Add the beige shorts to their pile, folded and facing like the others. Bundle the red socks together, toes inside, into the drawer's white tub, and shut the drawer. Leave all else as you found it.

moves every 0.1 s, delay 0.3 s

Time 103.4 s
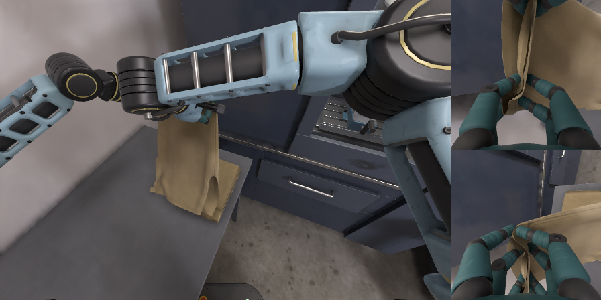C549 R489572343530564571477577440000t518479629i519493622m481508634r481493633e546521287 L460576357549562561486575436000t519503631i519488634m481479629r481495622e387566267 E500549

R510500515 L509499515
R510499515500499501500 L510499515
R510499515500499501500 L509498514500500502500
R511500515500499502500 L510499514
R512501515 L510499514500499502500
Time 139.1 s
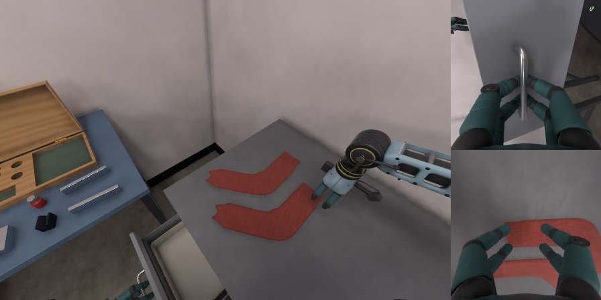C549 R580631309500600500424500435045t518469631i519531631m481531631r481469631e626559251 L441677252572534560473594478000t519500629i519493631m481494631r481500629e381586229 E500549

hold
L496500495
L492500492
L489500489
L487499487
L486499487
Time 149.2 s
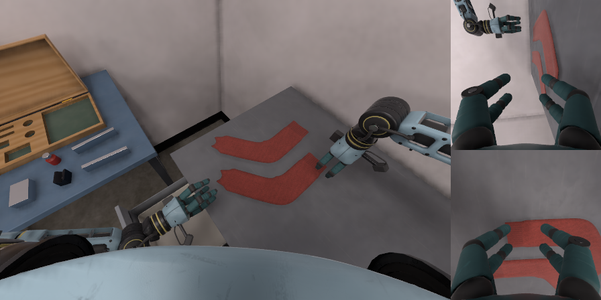C559 R584627307500600500421500439045t518469631i519531631m481531631r481469631e627555247 L491628288580507559490599503047t519531631i519468631m481469631r481531631e382583243 E503558

L517498520495505520500
L516499518495505521500
L515501517495505522500
L512503515495505523500
L510503513494505523500
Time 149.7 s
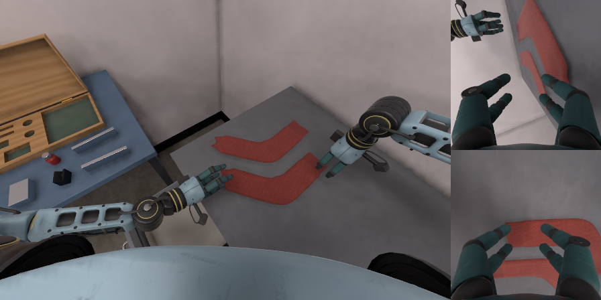C559 R584627307500600500421500439045t518469631i519531631m481531631r481469631e627555247 L500628299578530555465593499046t519531631i519468631m481469631r481531631e386587250 E503558

L508502510494504522500
L506502508495504522500
L504502505495505521500
L502502502494506521500
R500501501 L501502501493508520500
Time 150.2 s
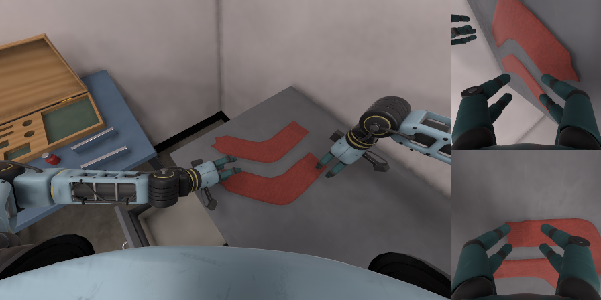C559 R584627307500600500421500439045t518469631i519531631m481531631r481469631e627555246 L505630305565561546433574496046t519531631i519468631m481469631r481531631e394581274 E503558

R500503504 L501502500493509518500
R499505506 L501502500493510517500
R499505507 L500503500493509516500
R499506508 L500502500493509516500
R499506508 L499502499493509516500
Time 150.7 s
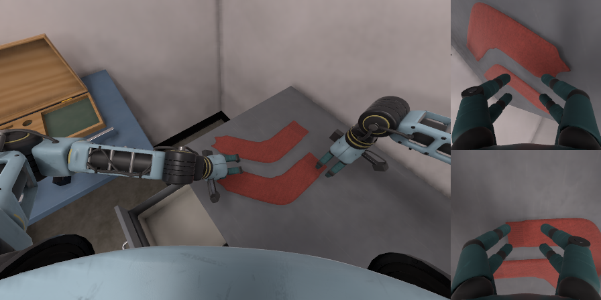C559 R585627308500600500421500439045t518469631i519531631m481531631r481469631e627555247 L505631306550579534416554499046t519531631i519468631m481469631r481531631e401575284 E503558

R499506509500501500500 L499502499493509516500e523485518
R499506509 L499503499493508515500
R499507510 L500503500493508514500
R499507509 L499503499494508514500
R499507509 L499503499494508513500
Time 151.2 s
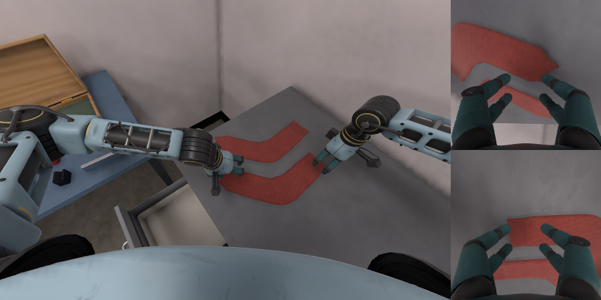C559 R584631313500600499420500440045t518469631i519531631m481531631r481469631e626556252 L505633306531593518405530508046t519531631i519468631m481469631r481531631e413568294 E503558

R499506509 L498503499495508513500
R499506508 L498503499495507512500
R499505508501501500500 L498503499495506512500
R499505507 L498503498495506511500
R499504506 L498503498496506510500
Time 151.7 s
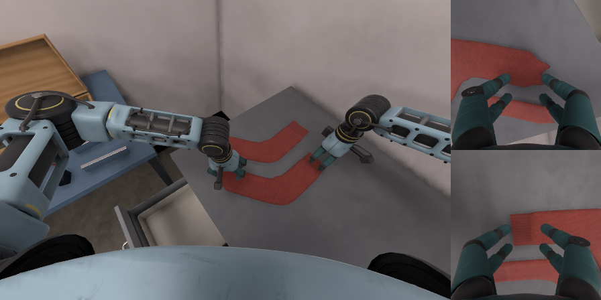C559 R584634317500600499420500440045t518469631i519531631m481531631r481469631e624557256 L504635305513599506402511518046t519531631i519468631m481469631r481531631e422565299 E503558

R499502503 L498502498497504507500
R499501501 L499500499499502503500
hold
R499499499
hold
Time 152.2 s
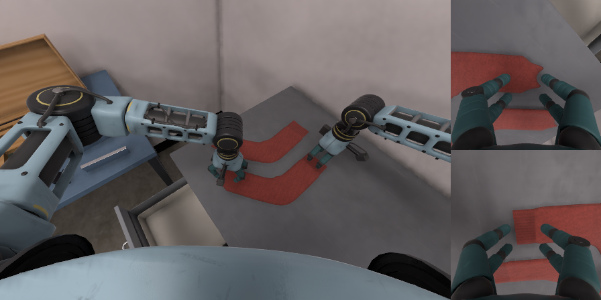C559 R584636320500600500420500440045t518469631i519531631m481531631r481469631e623558257 L503636305500600500403500525046t519531631i519468631m481469631r481531631e429565300 E503558

hold
L499500499
hold
R498499499
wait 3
R499503500500499500500 L497503500
R498507500500497500500 L495508500
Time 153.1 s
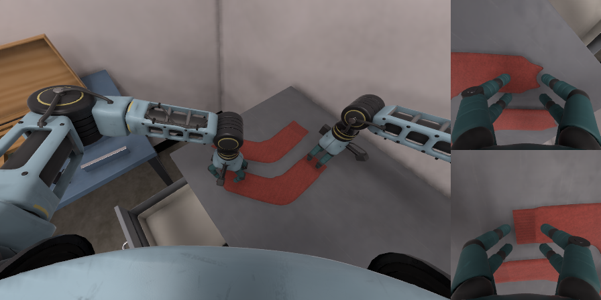C559 R584636320500600500420500441045t518469631i519531631m481531631r481469631e623558258 L504636305500600500403500525046t519531631i519468631m481469631r481531631e429565300 E503558

R497511500500496500500 L494512500
R497513500500496500500e496501508 L495514500
R497514500500496500500 L496514500
R498514500 L498515499
R499513499 L499514499e503504500
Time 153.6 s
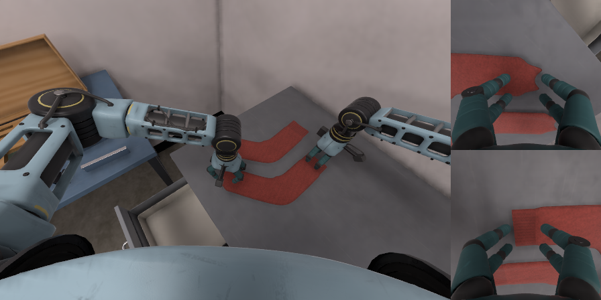C559 R584639320500600500422500438045t518469631i519531631m481531631r481469631e622559258 L502639305500600500403500525046t519531631i519468631m481469631r481531631e428566300 E503558

R500512499 L499512499
L499507499
R499503499
hold
hold
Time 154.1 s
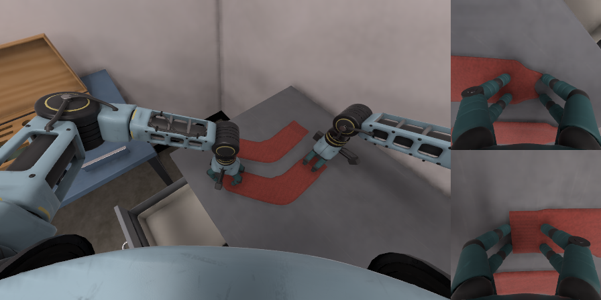C559 R583645320500600499423499436045t518469631i519531631m481531631r481469631e621560261 L502645305500600500403500525046t519531631i519469631m481469631r481531631e429568300 E503558

R499501499t500505500i500496500m500496500r500505500 Lt500495500i500505500m500505500r500495500
R498501498 L500502499
R497501498i500495500 L501502499r500495500
R498501498t500504500m500496500r500505500 L501503499t500495500i500505500m500505500r500495500
R498501498t500504500i500496500m500496500r500505500 L501503499i500505500m500505500r500495500
R498501498t500504500i500496500m500496500r500505500 L501502499t500496500i500505500m500505500r500495500
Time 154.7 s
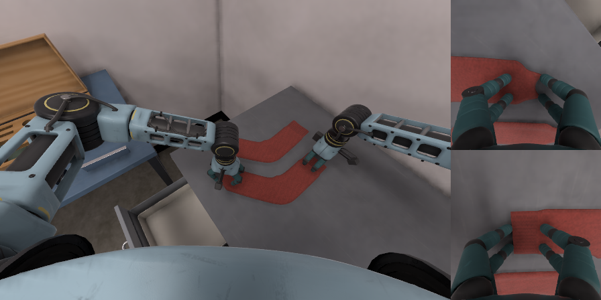C559 R583645320499600499423499436040t518473631i519529631m481529631r481472631e621560261 L502645305501600500403501525041t519528631i519471631m481471631r481528631e429568300 E503558

R498501498t500504500i500496500m500496500r500505500 Lt500496500m500505500r500495500
R498501498t500504500i500496500r500505500 L500503499t500496500i500505500m500505500r500495500
R498501498t500504500i500496500m500496500r500505500 L501503499t500496500m500505500r500495500
R498501498t500504500i500501500m500502500r500505500 Lt500496500i500499500m500499500r500495500
R498501498t500504500r500504500 L500502499t500496500r500495500
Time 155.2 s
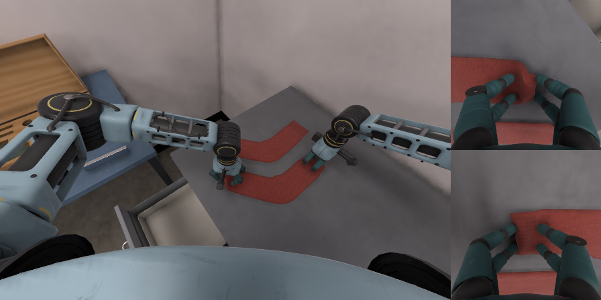C559 R582645320499600499424499436030t518478631i519525631m481525630r481478631e621560261 L503645305501600500403501525030t519522631i519475631m481476631r481521631e430568300 E503558

R497501497t500504500r500504500 L500502499t500496500r500495500
Rt500504500m500502501r500504500 L501502499t500496500r500495500
R497501497t500504500i500502501r500504500 L502502498t500496500m500498501r500495500
R498501497t500504500r500504500 L502502498t500496500r500495500
R497501497t500504500r500504500 L502502498t500496500r500495500
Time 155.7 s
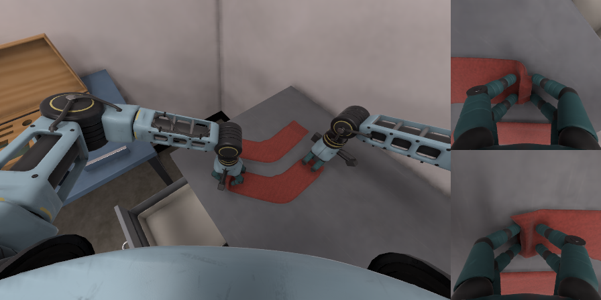C559 R582645319500600500423499436023t518484631i519523630m481524630r481485631e621560261 L504645305501600500403501525022t519516631i519478630m481479630r481514631e430568300 E503558

Rt500504500r500505500 Lt500496500r500495500
R498501497t500504500 L501502499t500496500r500495500
Rt500504500r500505500 L501502499t500496500r500495500
Rt500504500r500505500 Lt500496500r500495500
Rt500504500r500505500 Lt500496500r500495500
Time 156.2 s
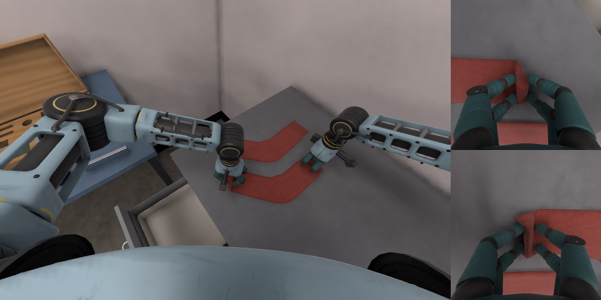C559 R581645319500600500423499436017t518491631i519523631m481524631r481491631e621560261 L505645305501600500403501525015t519510631i519478630m481479630r481507631e431569300 E503558

Rt500504500r500505500 Lt500495500r500497500
Rt500505500 Lt500495500
Rt500509495i500484495m500484495r500515492 Lt500491495i500515496m500514496r500485492
Rt500518488i500467486m500467486r500528480 Lt500482488i500531487m500530486r500471479
R499501499t500523482i500459476m500459476r500534469 Lt500477482i500540476m500540475r500464467
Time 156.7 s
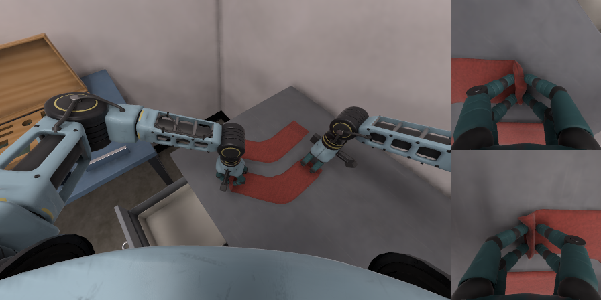C559 R581645318499600500423499436011t518497631i519523631m481524631r481497631e621560261 L506645305501600500403501525009t519503631i519478630m481479630r481501631e432569300 E503558

Li500537478m500539476
Lr500465468
hold
R499499499 L499500500
R499493501 L498495501
R498488503 L498489503
R498483505 L498484504
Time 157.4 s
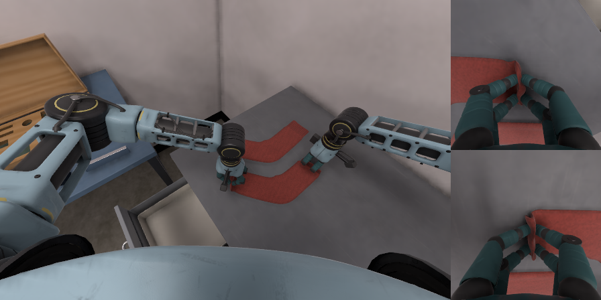C559 R580645318500600500423499436000t518502629i519517629m481519630r481503629e621560261 L506645305501600500403501525000t519499629i519483629m481482630r481498630e432569300 E503558

R497481506 L498482505
R498481507 L498482506
R497483509 L497483509
R497484512 L497484511500499500500
R496484516500499500500 L497484514
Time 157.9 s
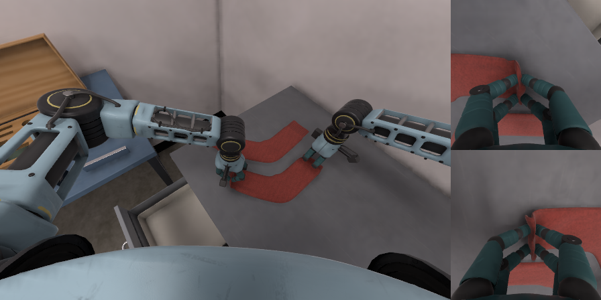C559 R580639320500600500423500436000t518502629i519517629m481519630r481503629e621559261 L505640306500600500403500525000t519499629i519483629m481482630r481498630e431566301 E503558

R496485519 L496485517
R495486521 L496486519
R495488523 L495488520
R494490524501499500500 L495491521
R494494524 L494494523501499500500e501494501
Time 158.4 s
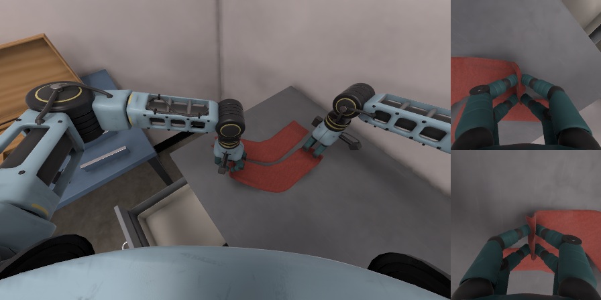C559 R579632327500600499424499435000t518501629i519517629m481519630r481503629e619557264 L504633312500600500403500524000t519499629i519483629m481482630r481498630e430563301 E503558

R495497525 L495497523
R495499526 L494499524
R494499526 L495500524500499500500
R494499525501499499500 L494500524
R494499524 L495500522
